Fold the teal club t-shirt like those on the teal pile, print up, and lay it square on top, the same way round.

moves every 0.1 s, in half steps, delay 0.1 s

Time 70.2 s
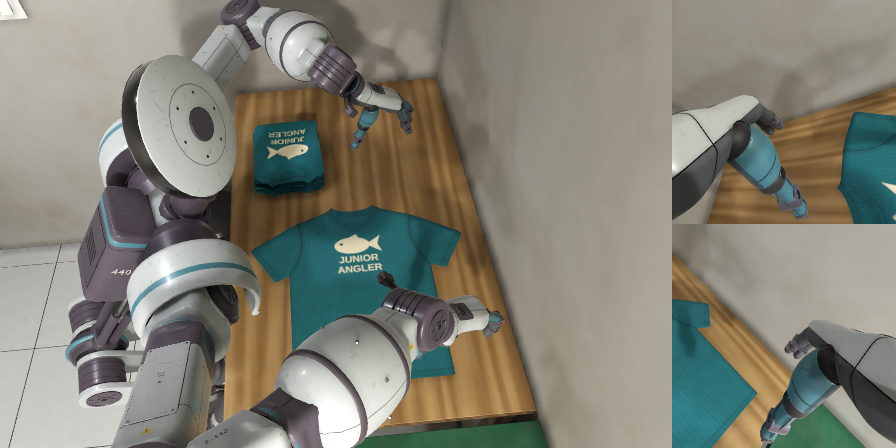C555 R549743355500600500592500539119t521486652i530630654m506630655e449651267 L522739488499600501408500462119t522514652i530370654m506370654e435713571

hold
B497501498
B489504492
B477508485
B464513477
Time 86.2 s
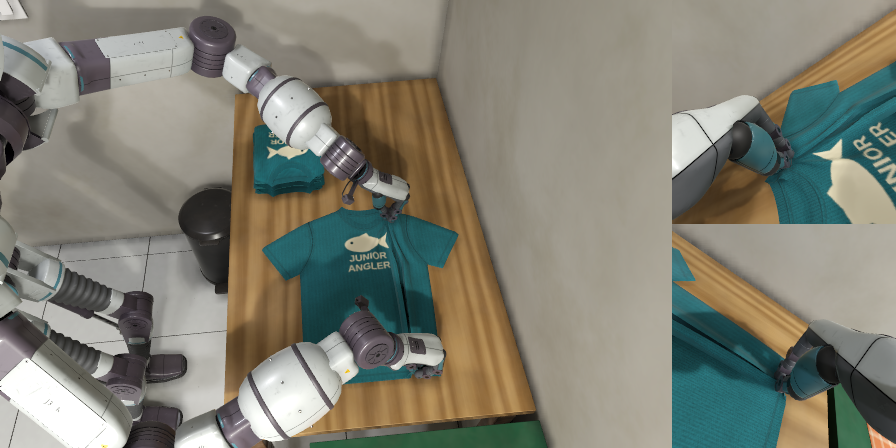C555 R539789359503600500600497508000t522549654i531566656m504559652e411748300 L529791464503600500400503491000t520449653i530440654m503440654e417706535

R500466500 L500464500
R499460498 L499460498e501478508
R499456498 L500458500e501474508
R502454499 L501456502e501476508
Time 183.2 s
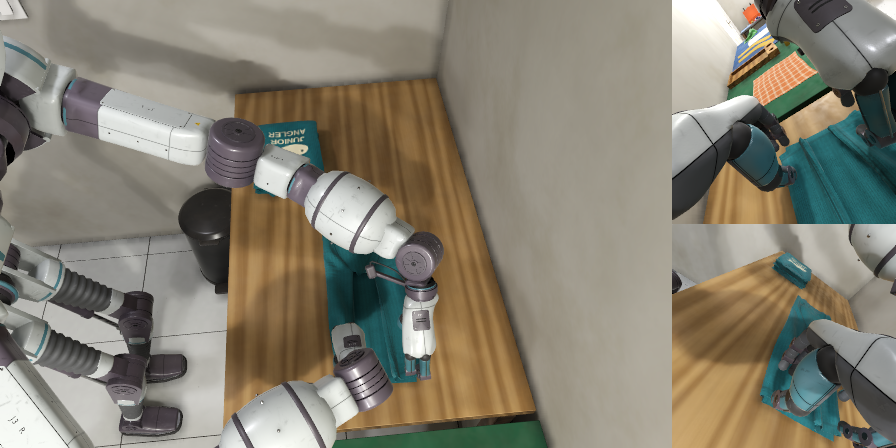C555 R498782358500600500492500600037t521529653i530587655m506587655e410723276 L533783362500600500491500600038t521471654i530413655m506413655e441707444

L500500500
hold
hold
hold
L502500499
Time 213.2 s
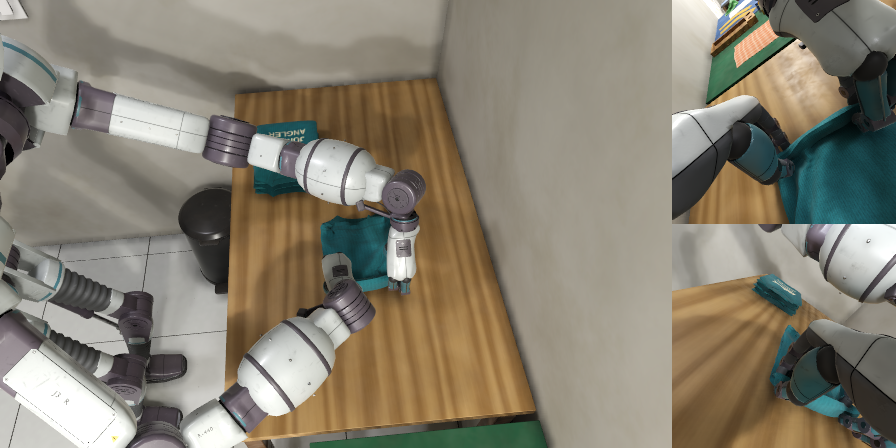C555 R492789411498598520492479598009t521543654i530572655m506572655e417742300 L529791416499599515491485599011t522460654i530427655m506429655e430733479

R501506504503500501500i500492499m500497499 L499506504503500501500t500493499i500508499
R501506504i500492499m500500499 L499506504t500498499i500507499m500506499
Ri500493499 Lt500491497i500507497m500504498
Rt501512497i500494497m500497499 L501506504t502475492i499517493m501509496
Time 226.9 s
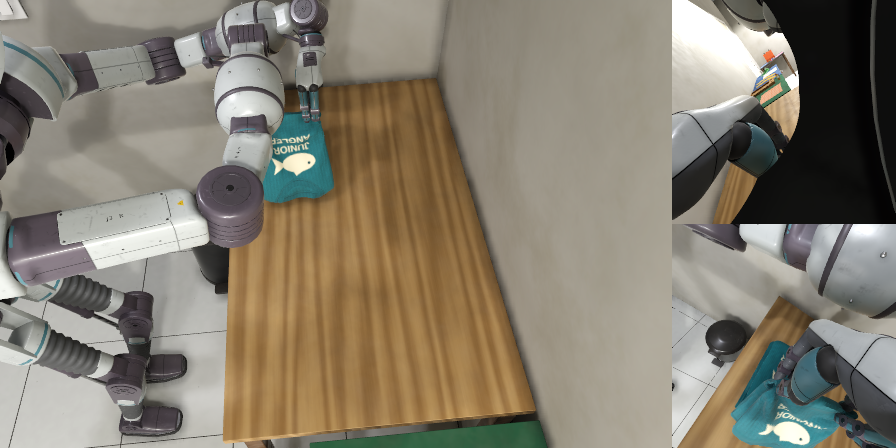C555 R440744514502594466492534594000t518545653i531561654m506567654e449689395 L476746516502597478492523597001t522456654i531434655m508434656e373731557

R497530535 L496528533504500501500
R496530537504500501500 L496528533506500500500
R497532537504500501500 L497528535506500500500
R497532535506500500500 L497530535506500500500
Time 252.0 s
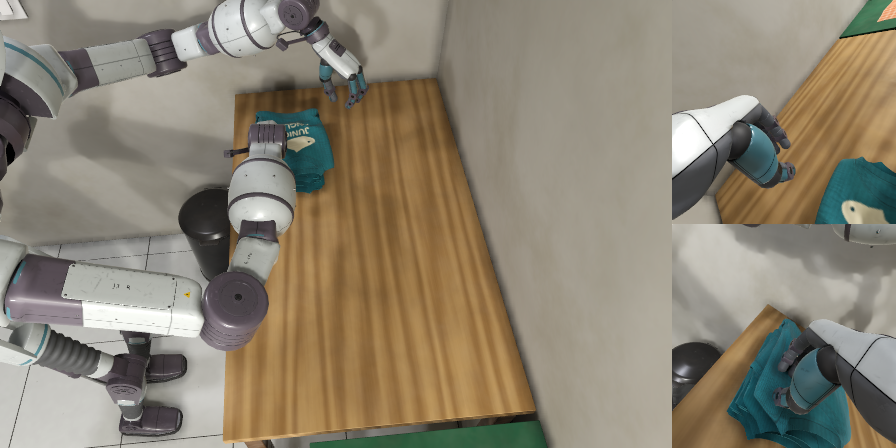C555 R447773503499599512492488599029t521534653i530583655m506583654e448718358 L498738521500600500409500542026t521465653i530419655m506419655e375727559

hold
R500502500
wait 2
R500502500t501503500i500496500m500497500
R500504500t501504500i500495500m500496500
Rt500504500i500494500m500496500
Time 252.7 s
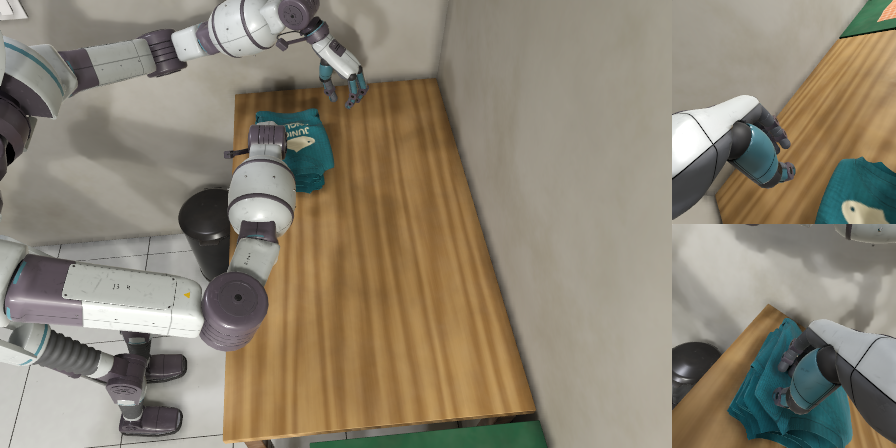C555 R447774503499599512492488599028t521534653i530582655m506582654e447719358 L498738521500600500409500542026t521465653i530419655m506419655e375727559

R500504500t500504500i500494499m500495500
Ri500494499
Rt500503500i500494500m500495500
Rt500504500m500495500
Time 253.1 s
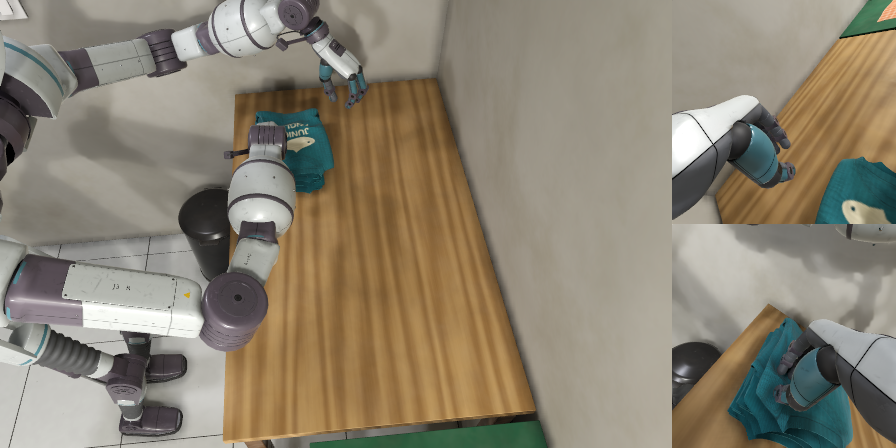C555 R447774503499599512492488599018t521538653i530576655m506578654e447719358 L498738521500600500409500542026t521465653i530419655m506419655e375727559

Rt500504500i500494500m500495500
Rt500505500i500493499m500495500
Rt500505500i500492499m500494500
Rt500505500i500493500m500494500
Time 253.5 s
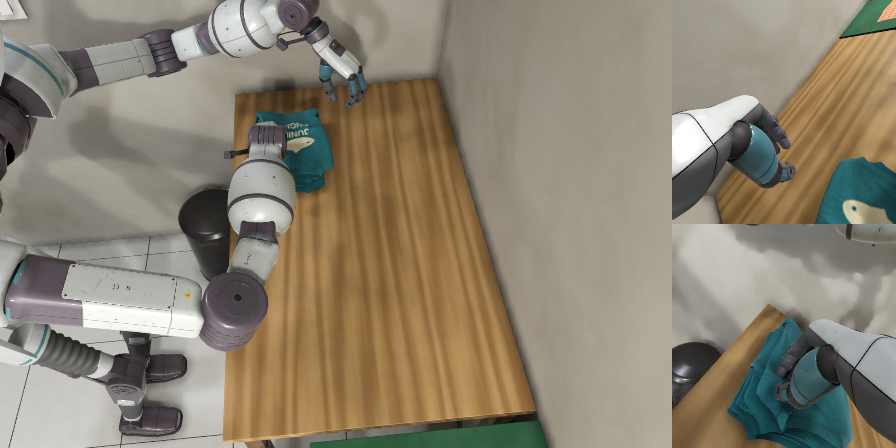C555 R447774503499599512492488599010t521541653i530571655m506573655e447719358 L498738521500600500409500542026t521465653i530419655m506419655e375727559

Rt500506499i500493499m500494499
Rt500507499i500492498m500493499
Rt500507499m500493499
Rt501502499m500498499
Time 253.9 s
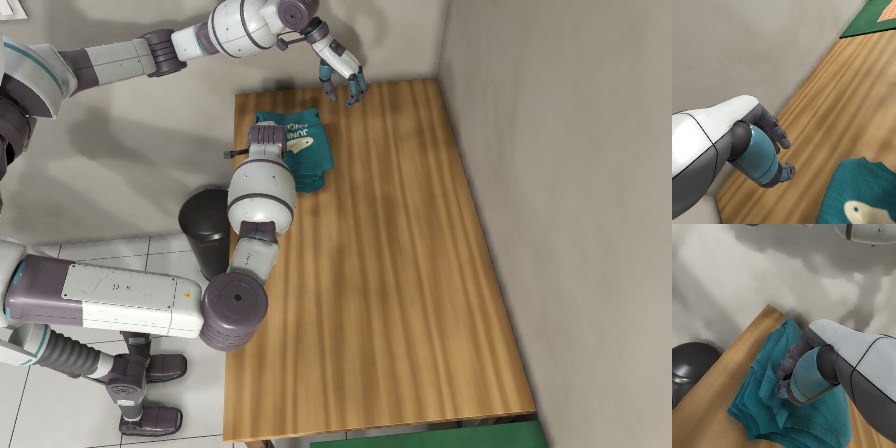C555 R447774503499599512492488599001t521545654i530565655m506568655e447719358 L498738521500600500409500542026t521465653i530419655m506419655e375727559

Rt502516495i499489496m500494497
Rt504530488i498479491m501490494
Rt506540482i498473487m501486493
Ri498473487
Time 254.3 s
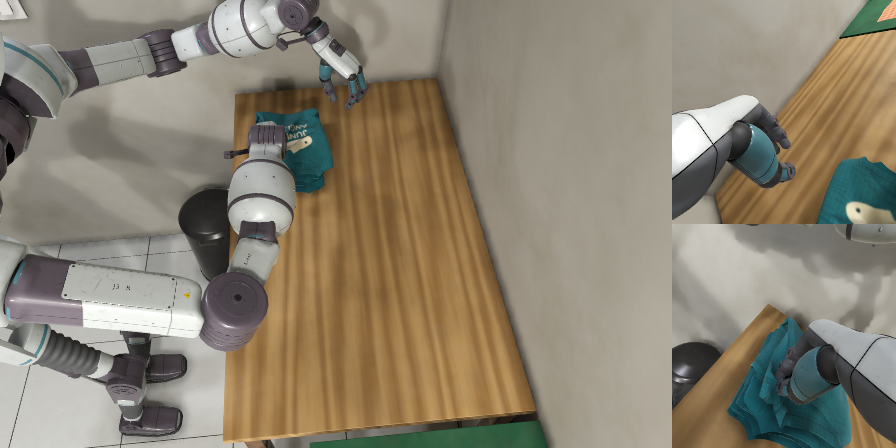C555 R447774503499599512492488599000t521547653i530563655m506564654e447719358 L498738521500600500409500542026t521465653i530419655m506419655e375727559

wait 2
Rt506539481i498472486
hold
R502502499
R502498499t506538482
R500492500i497473487e504490499
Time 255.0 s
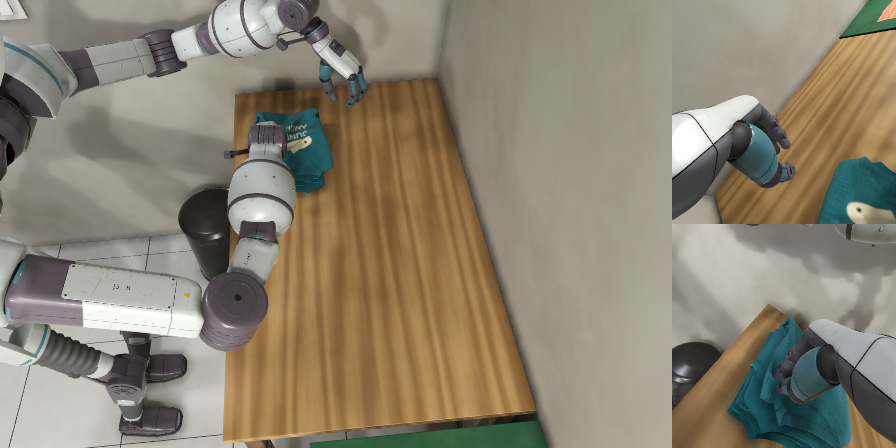C555 R447774503499599512492488599000t520549653i531562655m505563653e447719358 L498738521500600500409500542026t521465653i530419655m506419655e375727559

R497490499m502489494e504488499
R496488499
R495488497t507538482
R493490498m500488494
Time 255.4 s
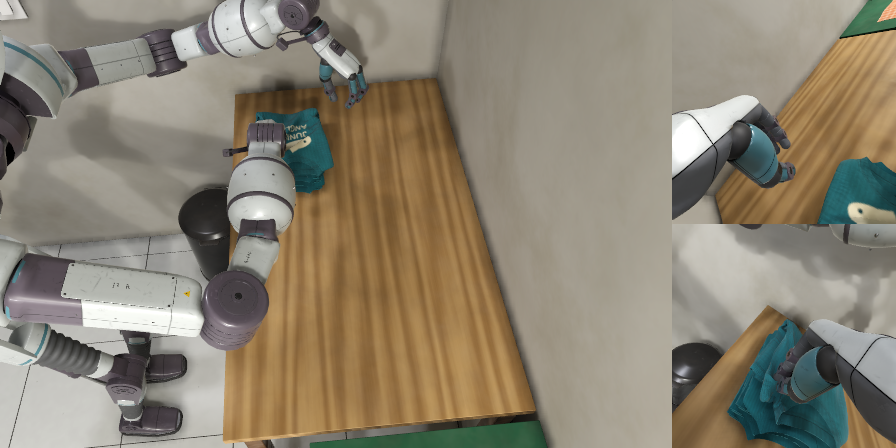C555 R446772503499599512492488599000t520549653i531561654m507564654e448717358 L498738521500600500409500542026t521465653i530419655m506419655e375727558

R491494497
R486494496
R485496494
R486496496
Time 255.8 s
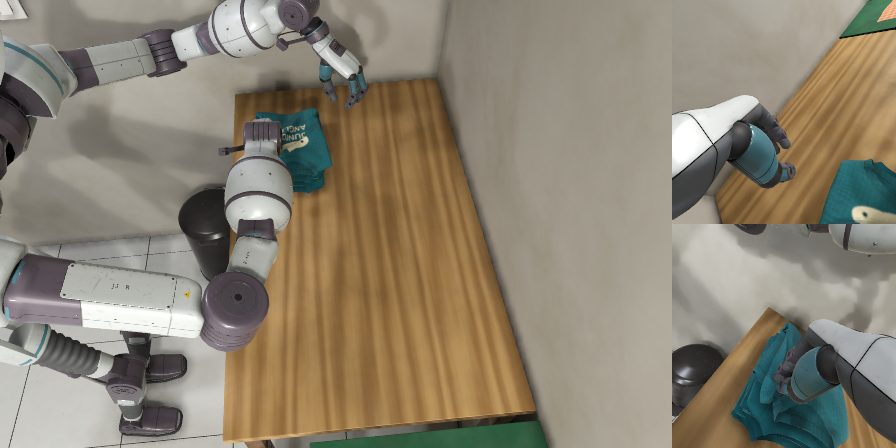C555 R444770502499599512492488599000t519549653i531560654m507564654e448717357 L498738521500600500409500542026t521465653i530419655m506419655e375727558

R486500496
R491500497
hold
hold
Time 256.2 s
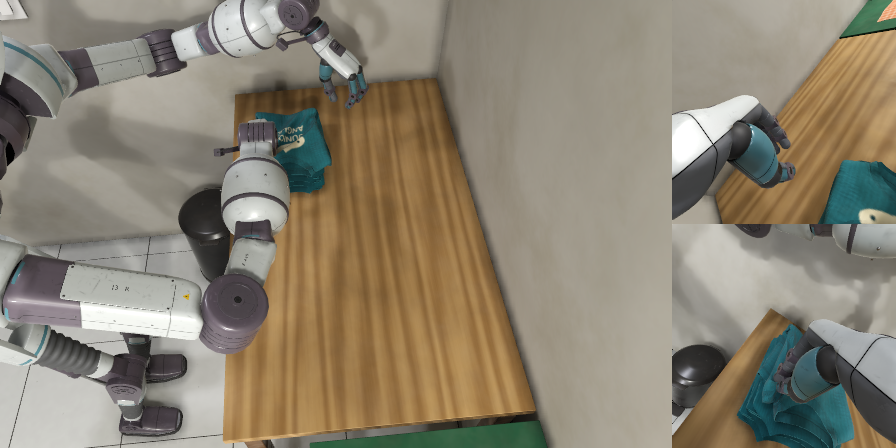C555 R442770501499599512492488599000t519549653i531560654m507564654e448717356 L498738521500600500409500542026t521465653i530419655m506419655e375727558

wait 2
R497502499t506534485i498479490m500490495
R497506497t504514494i499495497m499502498
R496506495t502489500i501517501m499515500
R497506497t503480501i500525501m500521501
Rt504477501i499523500m500520501
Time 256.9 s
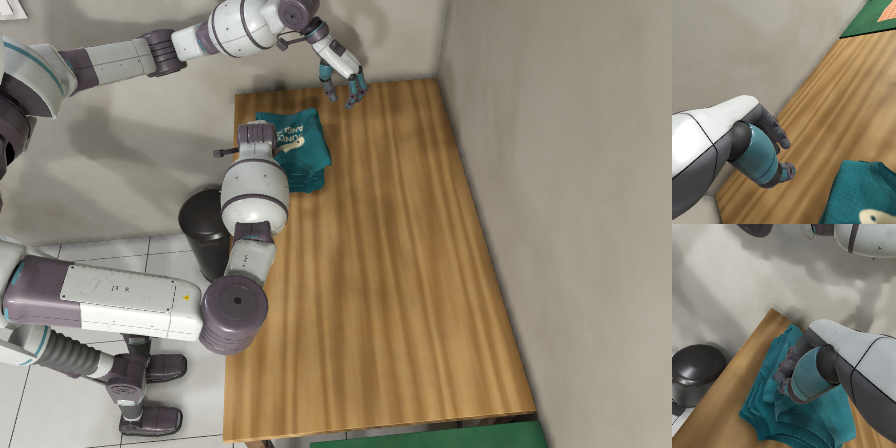C555 R441771501499599512492488599000t518549652i530565655m506569653e448718355 L498738521500600500409500542026t521465653i530419655m506419655e375727558

Rt501486501m500510501
Rt500496500m500503500
Ri500501500
hold
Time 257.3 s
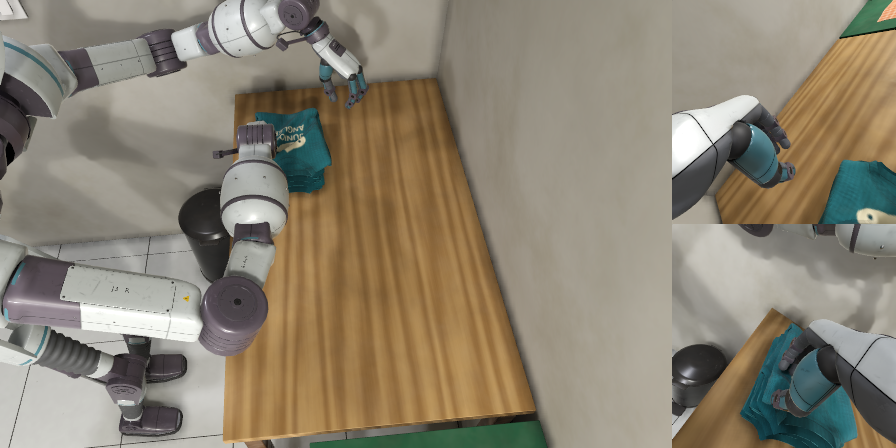C555 R441771500499599512492488599038t521528653i530587655m506587654e448718355 L498738521500600500409500542026t521465653i530419655m506419655e375727558

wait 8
R500486500
R500472500
R501458497498500501500
R503454497e513466502
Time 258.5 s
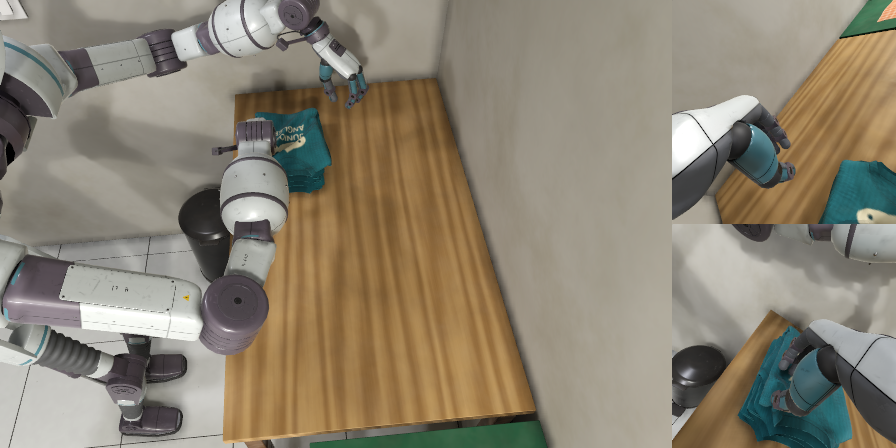C555 R441768500499599512492488599038t521529653i530587655m506587654e448717355 L498738521500600500409500542026t521465653i530419655m506419655e375727558

R508450493496500499500
R513450489
R523448482496500499500
R535448473496500501500
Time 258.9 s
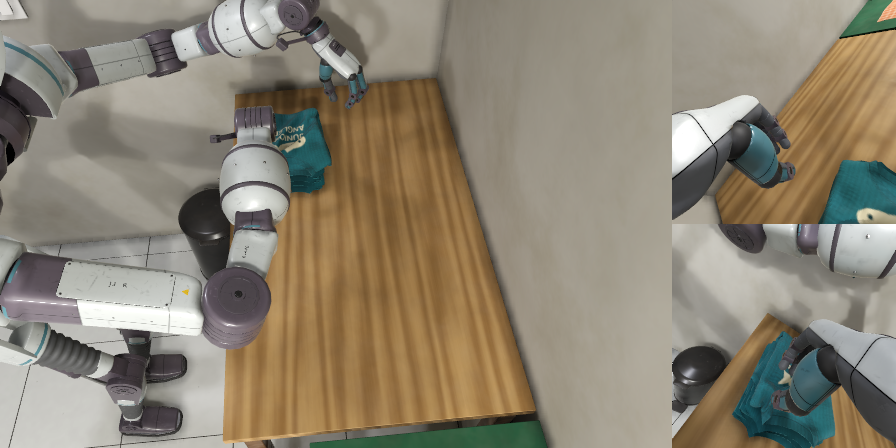C555 R443758499499600509492491599038t521529653i530587655m506587654e451710355 L498738521500600500409500542026t521465653i530419655m506419655e375727559

R546452468494500502500
R549458465494500500500
R550464467494500500500e508464478
R549472469496500499500e506470481
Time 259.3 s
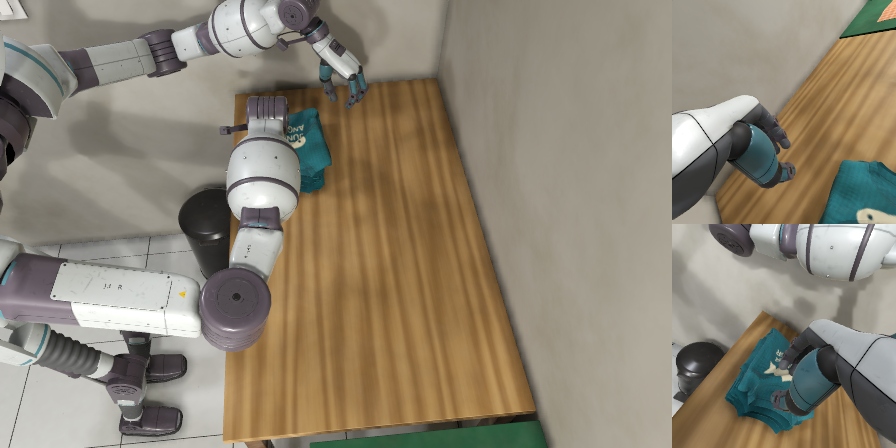C555 R452748492499600506492494600038t521529653i530587655m506587654e452703351 L498738521500600500409500542026t521465653i530419655m506419655e375727559

R549478469496500499500e503476484
R547482470496500499500
R546486472496500499500
R542492475496500499500
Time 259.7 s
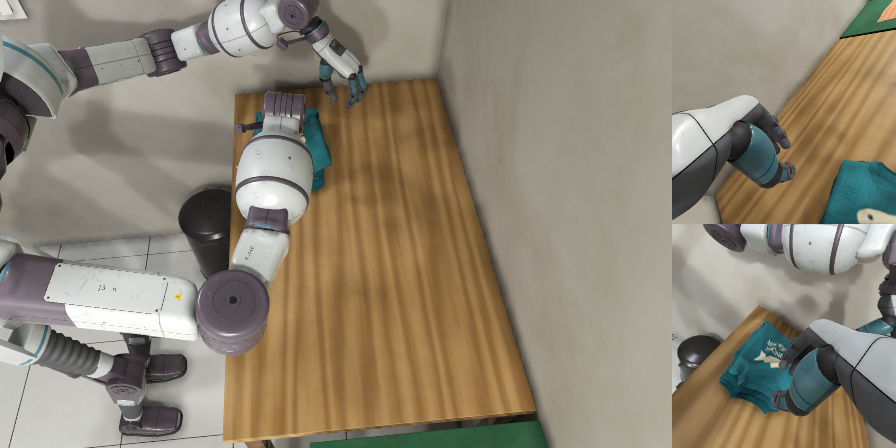C555 R462743485500600503492497600038t521529653i530587655m506587654e453698347 L498738521500600500409500542026t521465653i530419655m506419655e374726558

R537494479496500499500
R530496484
R516498491498500501500
hold
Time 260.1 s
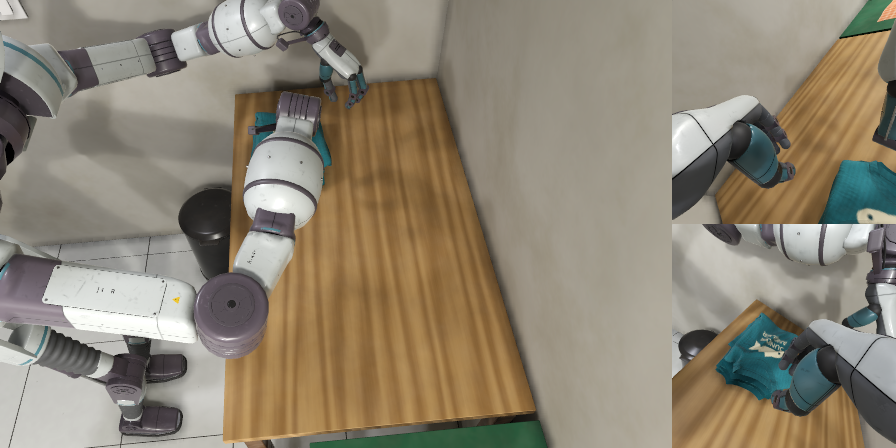C555 R469742481500600501492499600038t521529653i530587655m506587654e453696345 L498738521500600500409500542026t521465653i530419655m506419655e374727558

hold
hold
R499504503500508500500t500498500i500502500m500502500
R498506507500514500500t500495500i500505500m500505500
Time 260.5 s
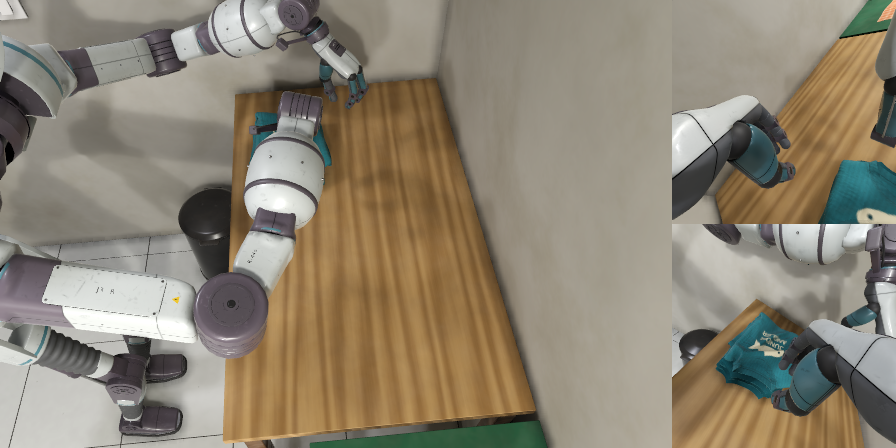C555 R469742481499600500494500600038t521528653i530588655m506587654e453696345 L498738521500600500409500542026t521465653i530419655m506419655e374727558

R496508508500520500500t500492500i500508500m500508500
R494506508499522498500t500490500i500510500m500510500e503490501
R494508508499522498500t500489500i500511500m500511500e502488499
R497508509500524500500t500488500i500511500m500511500e503492501
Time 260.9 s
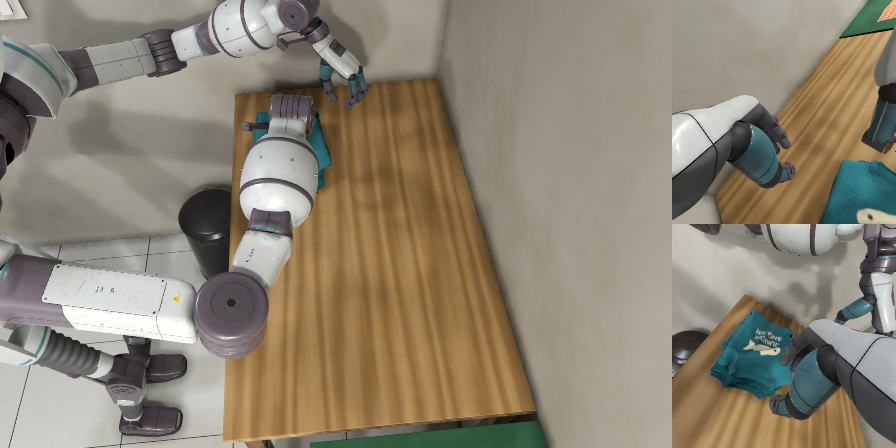C555 R468744483500600500507500600057t521519653i530597655m506597654e453696345 L498738521500600500409500542026t521465653i530419655m506419655e374727558

R495510510500526500500t500488500i500511500m500511500
R495514510500526500500t500489500i500511500m500511500
R493510511500526500500t500489500i500511500m500511500
R493512511500528500500t500489500i500510500m500511500
